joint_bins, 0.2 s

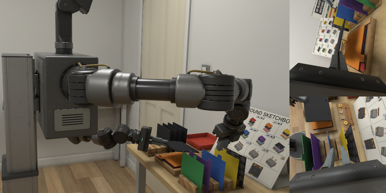R joints 93 44 -97 85 -58 19 45, 614 -250 159, 13 50 -86, 99 -1 15, 20. L joints 16 24 -63 118 29 -33 -70, 511 25 96, 85 -51 -14, -16 1 -99, 3. Torso joints 736. Base. Camera -144 -1144 544, 41 89 -17, 91 -41 3

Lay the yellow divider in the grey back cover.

135 105 107 73 115 167 107 46 128 128 128 127 128 129 128 0 130 128 128 128
